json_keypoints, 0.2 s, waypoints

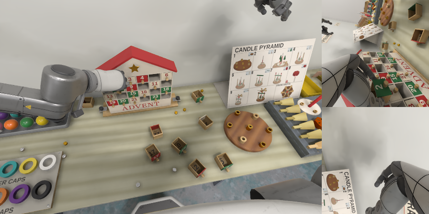R 590 -463 439, 16 -68 -72, 95 29 -7, 34, tips 13 16 134, 16 86 135, 7 47 80, -11 43 71. L 578 72 231, 70 2 -72, -3 100 0, 25, tips 14 -21 134, 16 -76 136, 7 -49 68, -12 -47 60. Base. Camera 128 -14 659, 59 -11 -80, -18 -98 0
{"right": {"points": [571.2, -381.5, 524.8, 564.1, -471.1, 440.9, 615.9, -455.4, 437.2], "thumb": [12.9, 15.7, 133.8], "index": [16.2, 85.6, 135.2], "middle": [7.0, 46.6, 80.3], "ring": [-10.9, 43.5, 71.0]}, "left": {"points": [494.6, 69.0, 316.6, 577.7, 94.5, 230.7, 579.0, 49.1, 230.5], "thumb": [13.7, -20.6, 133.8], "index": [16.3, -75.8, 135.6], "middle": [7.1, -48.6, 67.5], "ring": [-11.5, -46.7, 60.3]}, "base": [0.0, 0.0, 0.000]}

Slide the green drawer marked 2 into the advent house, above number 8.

{"right": {"points": [571.4, -381.7, 524.5, 564.4, -471.3, 440.6, 616.0, -455.6, 436.9], "thumb": [13.0, 15.7, 133.9], "index": [16.3, 85.5, 135.2], "middle": [7.1, 46.6, 80.4], "ring": [-10.9, 43.7, 70.7]}, "left": {"points": [507.3, 69.5, 315.5, 590.7, 87.0, 229.6, 591.5, 56.7, 229.6], "thumb": [15.6, -36.3, 131.1], "index": [18.3, -61.5, 132.4], "middle": [7.1, -48.2, 67.8], "ring": [-11.0, -46.1, 60.6]}}
